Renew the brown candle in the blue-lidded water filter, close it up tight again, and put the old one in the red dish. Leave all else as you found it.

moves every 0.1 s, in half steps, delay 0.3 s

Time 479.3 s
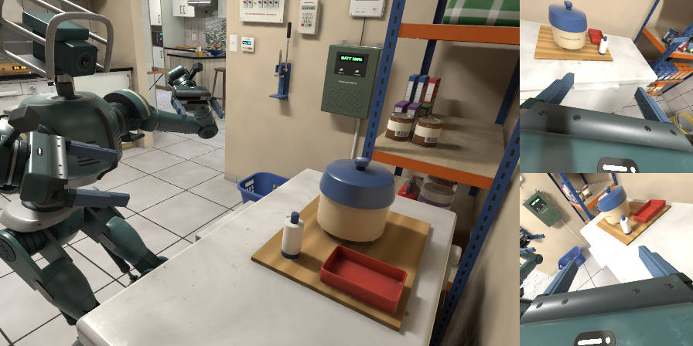C524 R447556374577536553547526416110e336568347 L464558486550541424418494443110e451591576

hold
R500496500 L500496500
R500488500e500488500 L500488500e500488500
R500476500e498474501 L500476500e498476501
R500466500e498462501 L500466500e498466501
R500456500e502460499 L500458500e502458499
R500448500e506460498 L500448500e506450495
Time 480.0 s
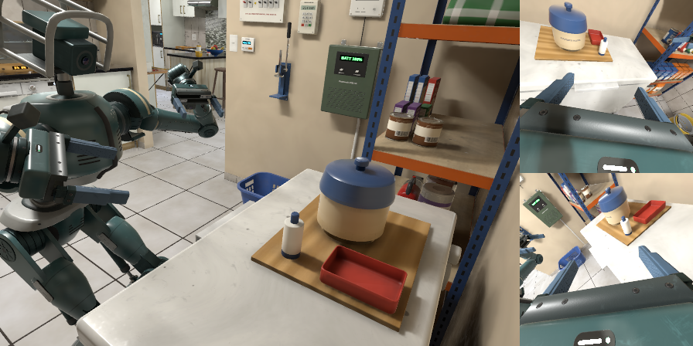C524 R447554374577536553547526416110e337568347 L464556486550541424418493443110e451590576

R500450500e506460498 L500448500e505450496
R500456500e502460499 L500456500e502456499
R500460500e500460500 L500460500e500460500
R500464500e498460501 L500464500e498462501
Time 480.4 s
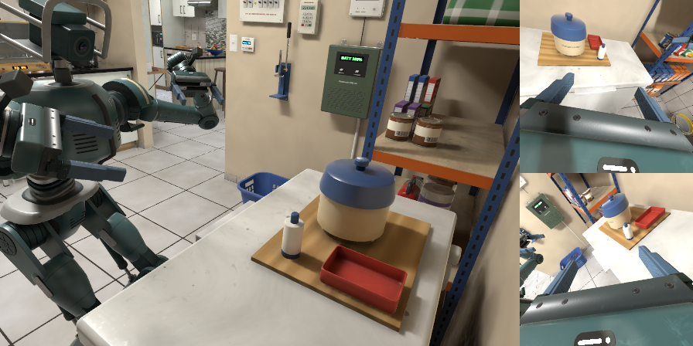C524 R447544374577536553547526416110e337559347 L464546486550541424418494443110e452581575

R500462500e500460500 L500462500e498462501
R500462500e498460501 L500462500e498462501
R500460500e500458500 L500460500e500462500
R500460500e498458501 L500460500e500460500
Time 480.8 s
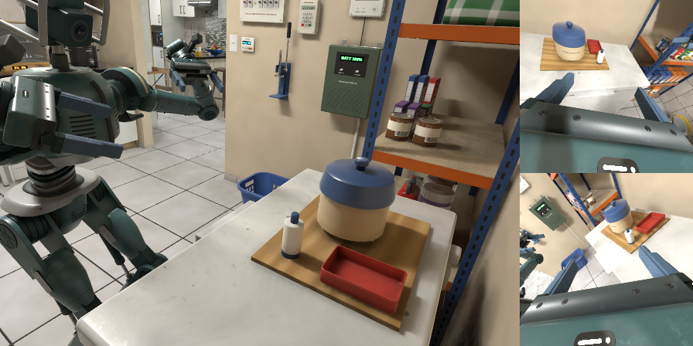C524 R447535374577536553547526416110e338550347 L464537486550541424418493443110e452572575

R500460500e500458500 L500460500e500460500
R500458500e500460500 L500458500e500458500
R500458500e500460500 L500458500e500458500
R500460500e500460500 L500460500e498460501
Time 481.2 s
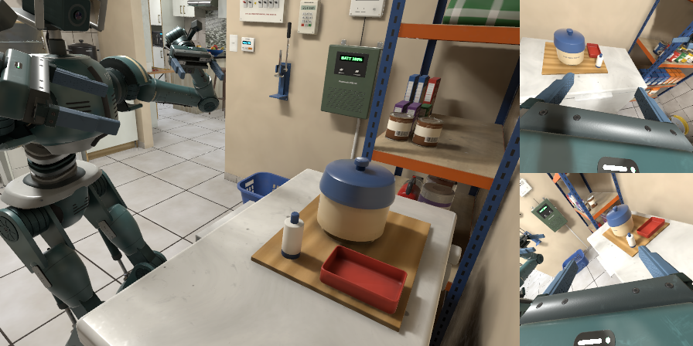C524 R447526374577536553547526416110e337541347 L464528486550541424418494443110e452563575

R500460500e500458500 L500460500e498460501
R500460500e498456501 L500462500e498462501
R500468500e494456502 L500468500e495466504
R500478500e494464502 L500478500e494476505
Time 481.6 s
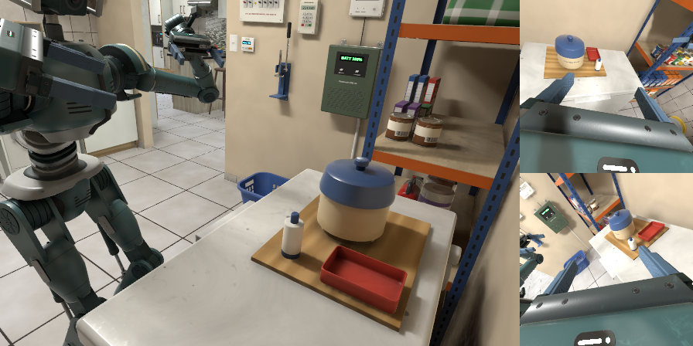C524 R447517374577536553547526416110e337532347 L464519486550541424418493443110e452554575

L500490500
hold
R500500500
hold
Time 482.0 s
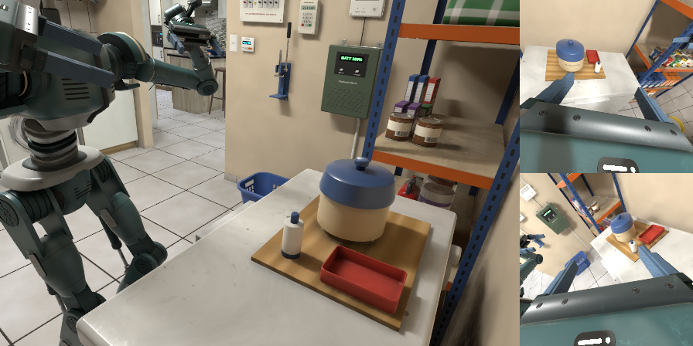C524 R447511374577536554547526416110e337523347 L464513486550541424418493443110e451547576

hold
hold
B501501499
B503504498
B506508496
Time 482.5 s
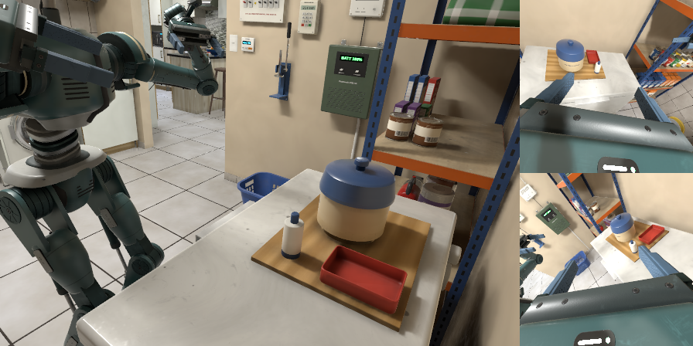C524 R447511374577536553547526416110e336523347 L464513486550541424418494443110e451546576

B509513494
B511516491
B514519490
B516522488
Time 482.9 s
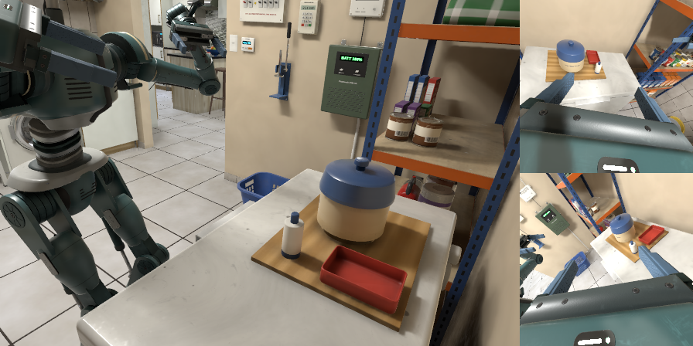C524 R448511375577536553546526415110e337523349 L466513486549541423417494444110e453546576

B518525487
B520528485
B523530484
B524532483
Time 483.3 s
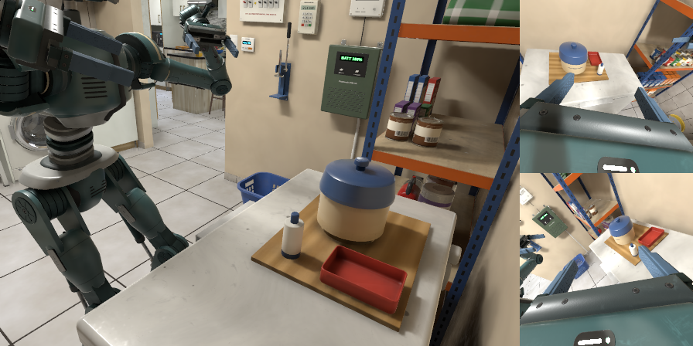C524 R453511379579536550543526414110e341523356 L475513490546541422416494447110e464546580

B525534482
B526535481
B527536480
B528537480
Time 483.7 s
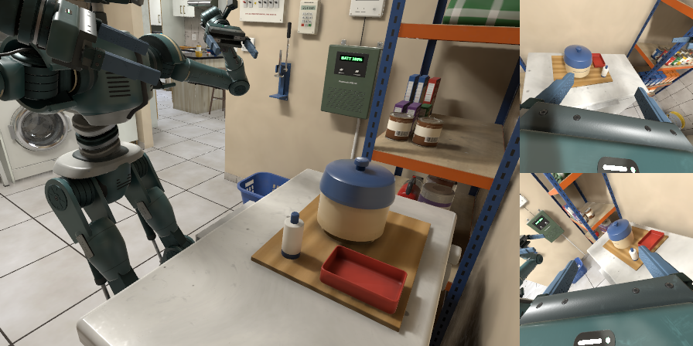C524 R462511384581536546539526412110e348523366 L489513494542541419413494451110e482546584

B528538480
B528538480
B528538480
B528537480
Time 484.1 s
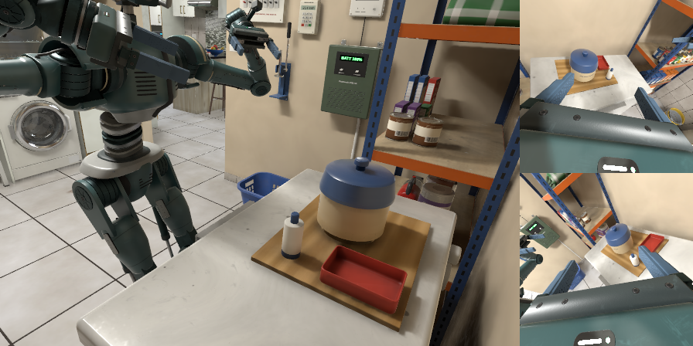C524 R472511390584536541534526409110e358523379 L506513498537541417410494456110e504546589

B527536480
B525534481
B524533483
B523531484
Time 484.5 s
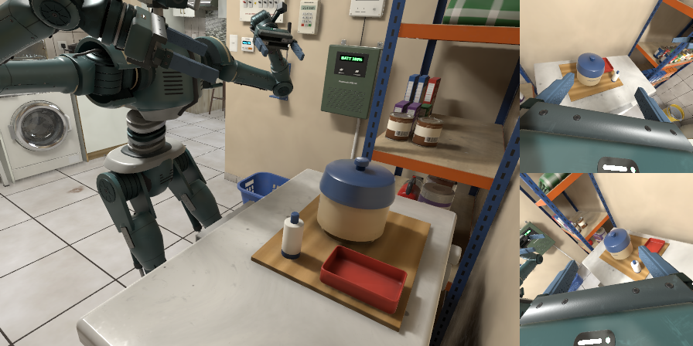C524 R483511396586536536528526407110e368523392 L523513501532541415408493462110e527546592

B521528485
B519526486
B517523487
B515520489
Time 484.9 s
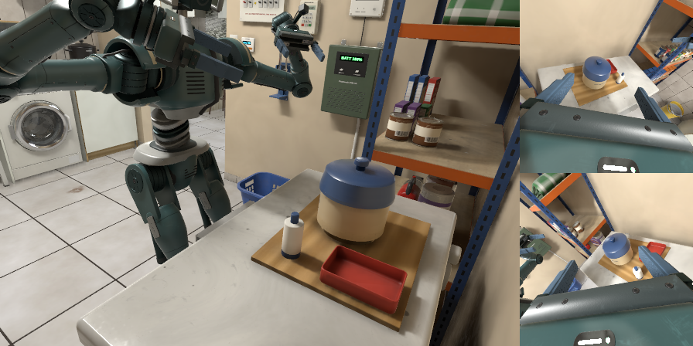C524 R492511400588536531523526406110e378523402 L538513503528541413406493467110e547546593

B512516491
B509513493
B507510495
B504506497
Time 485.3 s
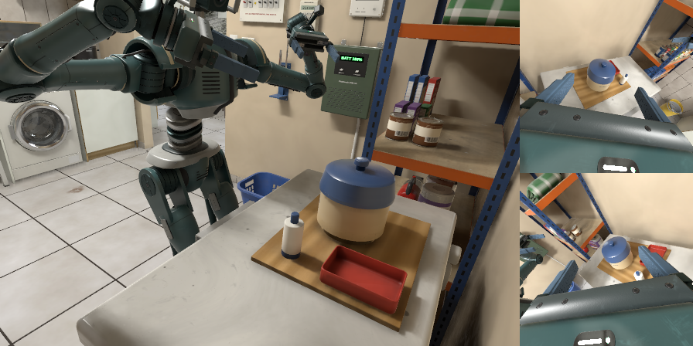C524 R499511403589536528520526405110e385523409 L549513504524541412405493470110e562546594

hold
hold
hold
hold
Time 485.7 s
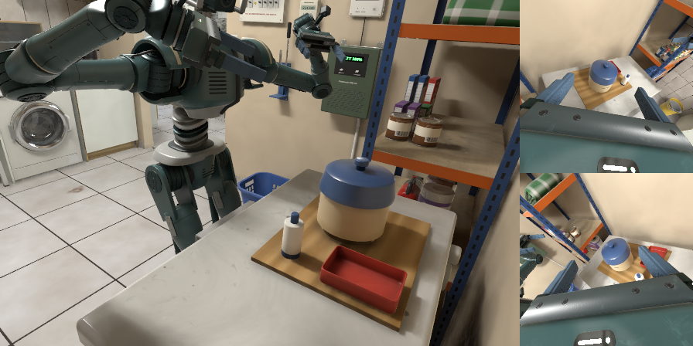C524 R502511403589536527518526405110e388523412 L553513504523541412404493472110e568546594

hold
R517508499498502501460 L514512489503502500460
R538516496497506505460 L530524476506502501460
R562528497495510509460 L547540463510502500460
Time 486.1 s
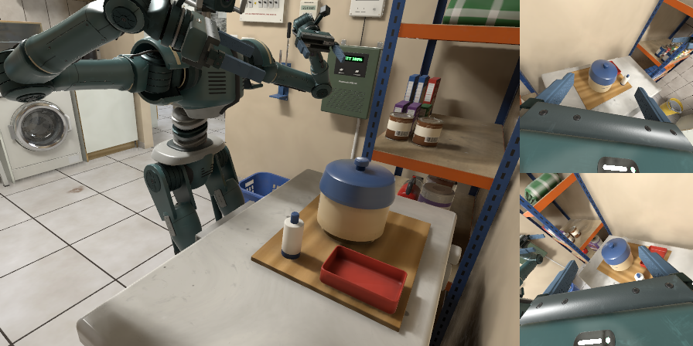C524 R501511403589536527518526405110e388523412 L552513504523541412404493472110e568546594

R577534498494512512460 L557554453513504500460
R585540504493512513500 L560564450514504502461
R589544509491514512500 L560572450516504500500
R586546516491514512500 L558574451516506500500
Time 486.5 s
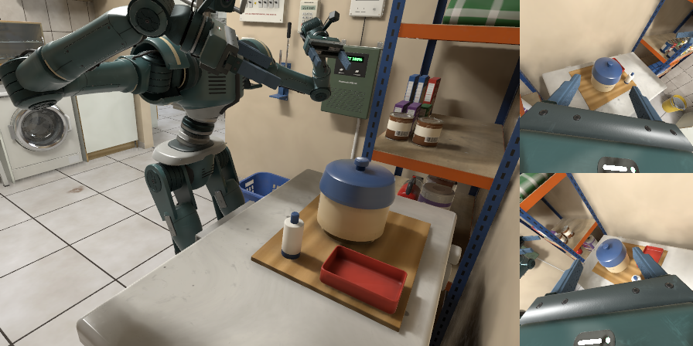C524 R511515403589541521512523404086e395526408 L559520498522546414404495473084e568549592

R583546521491514512500 L557578453516506500500
R580548526491514512500 L554582455517504502500
R576552534493514513500 L552582456518504501500
R571552541493514513500e582502497 L549578459517506499500
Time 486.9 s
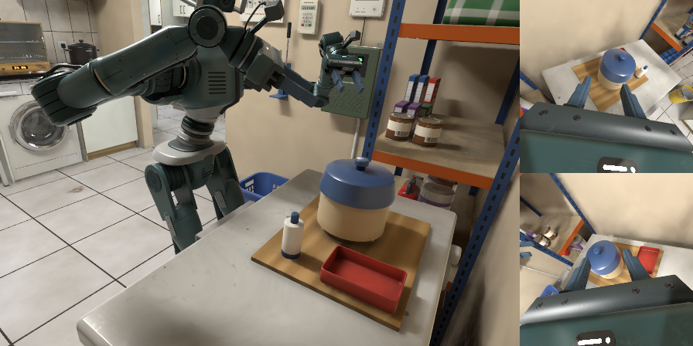C524 R530525406586550510501518402060e413531402 L572536487517556419403497477050e567555587

R566556545491514512500 L545572464516506500500
R558558551491514512500 L534558476513504500500
R551560554491514515500 L523538484507502499500
R541556555491514515500 L511516491503500500500
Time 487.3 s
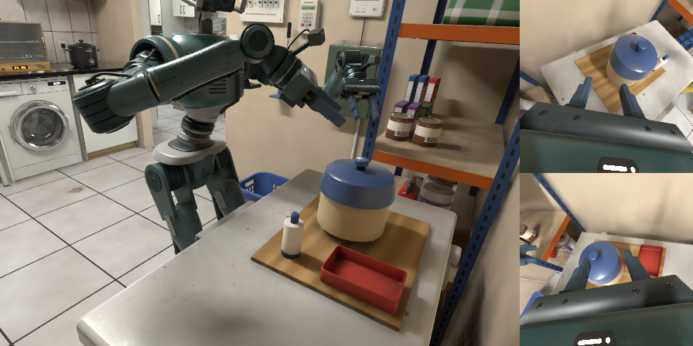C524 R547536414581559498489512401060e432532400 L583553478513567427402499481050e567558581

R531552552491514512500 L502504499
R518540542493512511500
R510528528496508508500
R504514512
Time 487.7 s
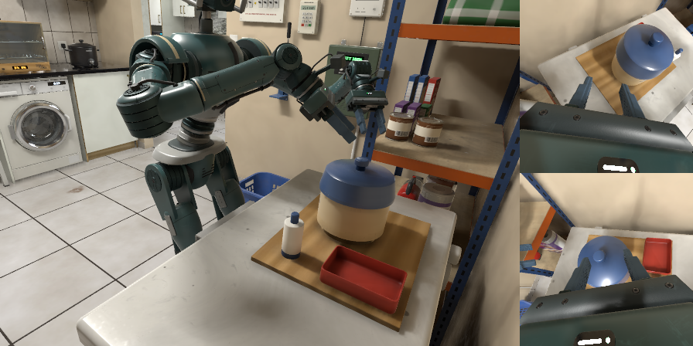C524 R557549426573567486478504403060e450535402 L587560475512571430401500483050e567559577

R501506504
R500500500500500500500
hold
hold
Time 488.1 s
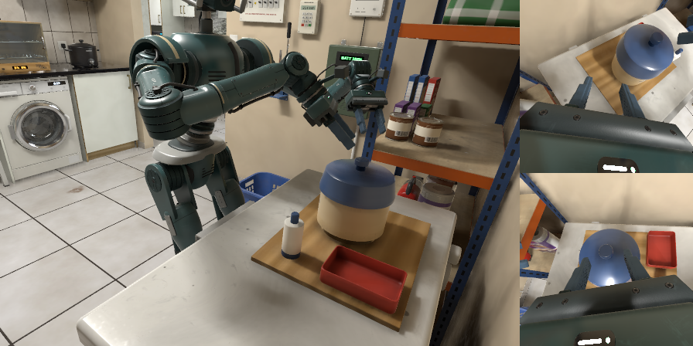C524 R559554431569569481473500404060e458536405 L587560475512570430402500483050e567559577

R509512498500500500494
R519524498
R528536496
R532540495
R528536496e516508508
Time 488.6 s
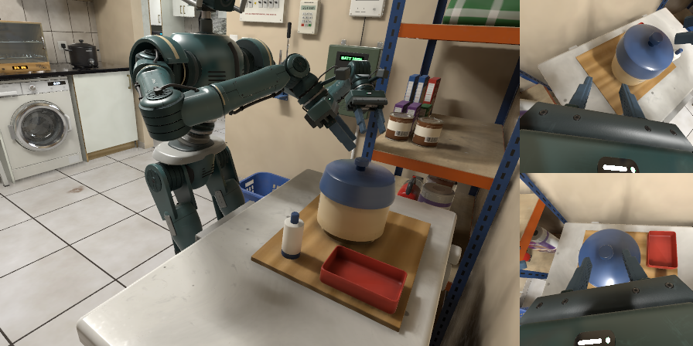C524 R560556430569569480473500404053e458536405 L587560475512570430402500483050e567559577

R520528497
R516520495
R512518496
R507510499
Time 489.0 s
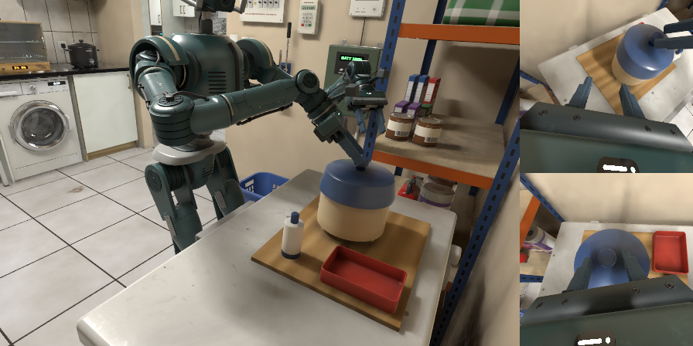C524 R566564430569569481473500404054e462539407 L587561475512571430402500482050e567559577

hold
hold
R499500498500500500460
R499500498500500500460
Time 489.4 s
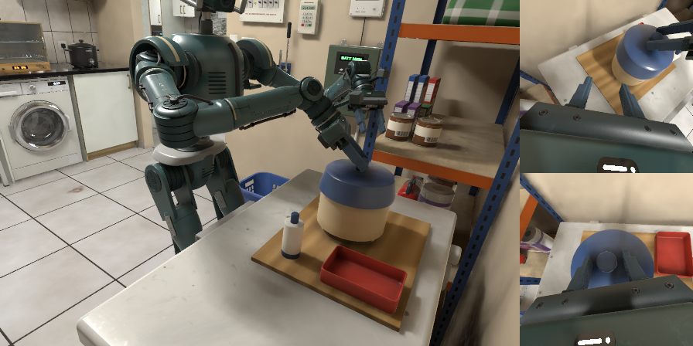C524 R569567429569569481473500404054e463541408 L587560475512570430402500482050e567559577

R500500500500500500460
R500500500500500500460
R500500500500500500464
hold
hold
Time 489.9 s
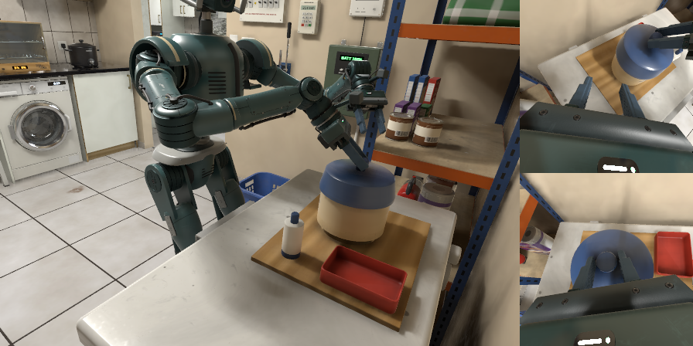C524 R568567429569569481473500404036e463541408 L587560475512570430402500483050e567559577

hold
R500480500
R500458500
R500424500
R493408495499502498500
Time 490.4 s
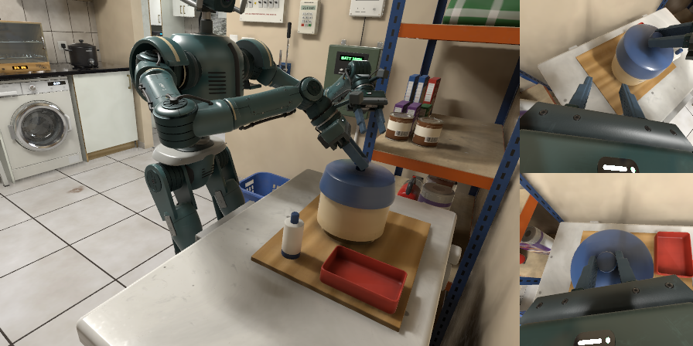C524 R568567429569570481473500404033e463541408 L587560475512570430402500483050e567559577

R475420471499506498500
R452448446500512497500 L500500500
R437478427500514497500
R432494421500516500500
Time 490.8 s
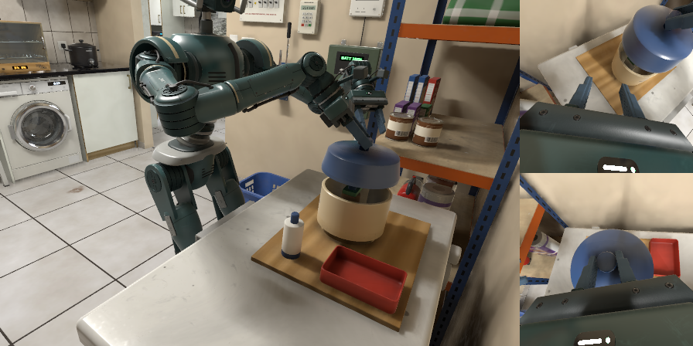C524 R567552428569570480472500404033e465535407 L587560475512570430402500483050e567559577

R431502419500518500500
R432502421500518500500e422496482
R432502421500516500500
R431500419500516500500
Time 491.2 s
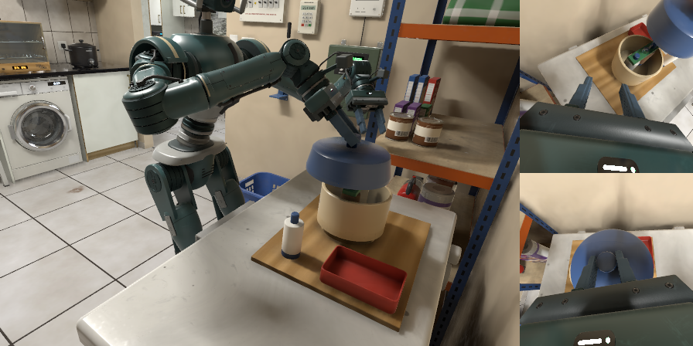C524 R554548412566570472461500408033e452533402 L587560475512570430402500483050e567559577

R431502419499516498500
R432502421499518498500
R432502421498518501500
R431502422500516500500
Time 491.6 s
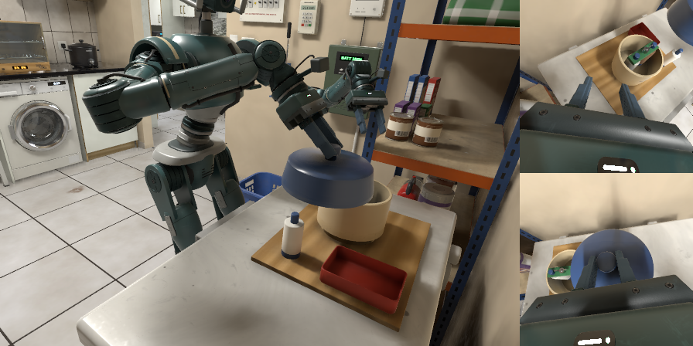C524 R539549394562570465450501413033e436532400 L587560475512570430402500483050e567559577

R431510422500516500500
R434522422500516500500
R441542432500516500500
R450560443498514501500
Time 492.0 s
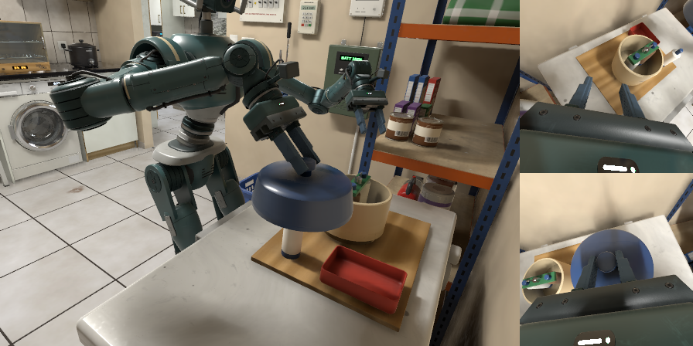C524 R524550376558569457440500420033e422532400 L587560475512570430402500483050e567559577

R463578460498508501500e469504509
R475590474500506500500e478506507
R487596487e491516505
R495598497e501520502
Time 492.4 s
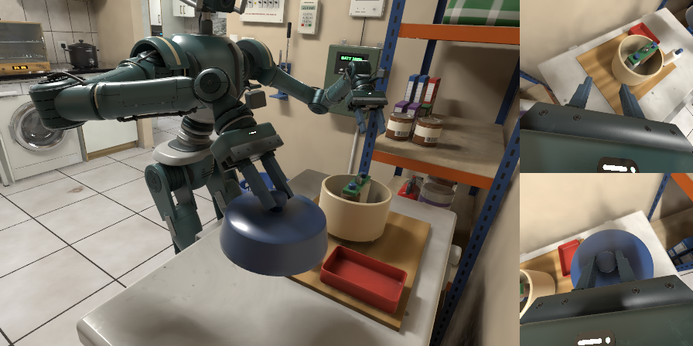C524 R512562362552569451432500427033e411533402 L587560475512570430402500483050e567559577

R500590503
R500578503
R500558503
R498540501
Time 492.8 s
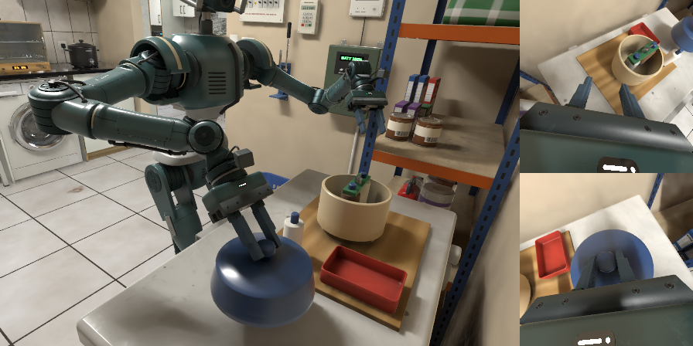C524 R510583359551570450430500428033e408536403 L587561475512571430402500483050e567559577

R498528501
R498522501
R500510503
hold
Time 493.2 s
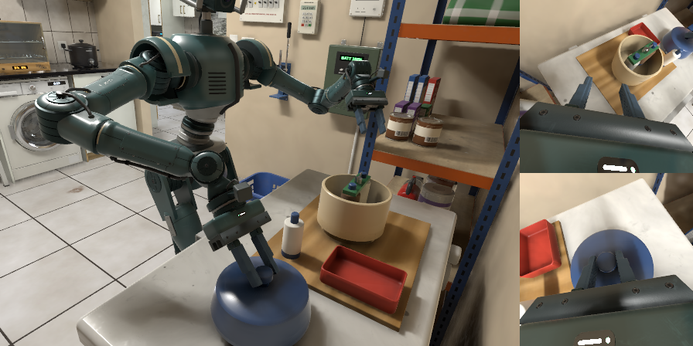C524 R510596360551570450430500428033e410540404 L587560475512571430402500483050e567559577

hold
R500502500500500500519
hold
hold
hold
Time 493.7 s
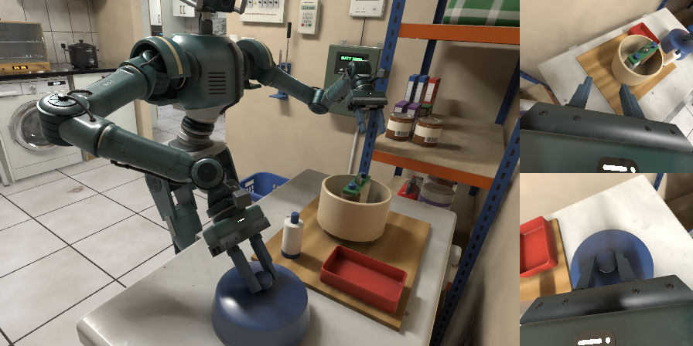C524 R510598360551569450430500429033e410541404 L587560475512570430402500483050e567559577

hold
hold
R500498500
R498482501
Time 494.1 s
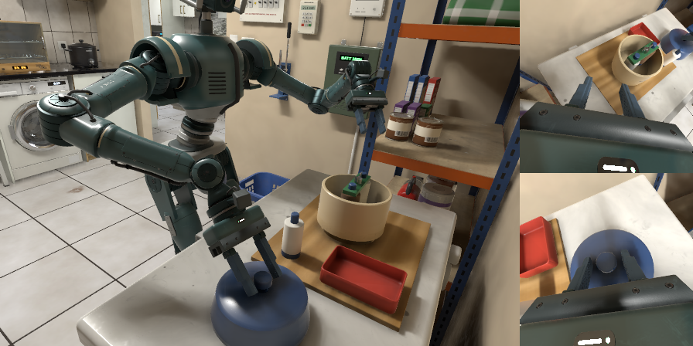C524 R510598359552569450430500429052e410541404 L587560475512570430402500483050e567559577

R497460502500502500500
R496434501500514500500
R496420498500524500500
R504420499503530500500
R512430503506534501488e540494489
